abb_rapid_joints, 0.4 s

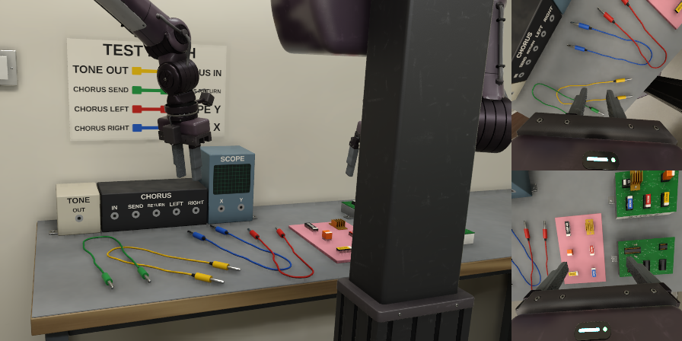R joints -23 -8 12 124 -18 -85 3, 372 -252 184, 24 1 -97, 0 -100 -1, 110. L joints 90 56 -125 117 -49 -14 86, 380 203 193, 8 -14 -99, -85 -52 0, 36. Torso joints 930. Base. Camera -706 473 440, 91 -36 -21, -36 -93 4
T_ROB_R: MoveAbsJ [-23.3,-8.4,12.3,123.6,-18.1,-85.4,3.1], vmax, fine, tool0;
T_ROB_R: g_MoveTo 110.0;
T_ROB_L: MoveAbsJ [90.4,56.1,-124.8,117.1,-49.0,-14.2,85.8], vmax, fine, tool0;
T_ROB_L: g_MoveTo 35.7;
Set_torso [930.1];
Set_base [0.0,0.0,0.0];

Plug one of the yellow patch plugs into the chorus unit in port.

T_ROB_R: MoveAbsJ [-23.2,-8.7,13.6,123.0,-18.5,-84.6,2.3], vmax, fine, tool0;
T_ROB_L: MoveAbsJ [79.5,60.4,-122.7,113.1,-41.4,-10.1,44.7], vmax, fine, tool0;
